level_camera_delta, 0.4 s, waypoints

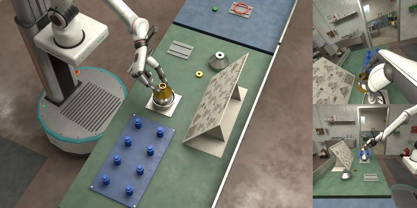R -15 1473 1088, 65 60 -46, -57 0 -82, 14, tips 21 42 177, 22 89 178, 10 64 89, -14 60 79, -31 60 72. Base. Camera 1671, -2 83 56, 100 2 0

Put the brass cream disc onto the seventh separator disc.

R504522542501495500486t502519495i503482495m500500500r500500500l501500500
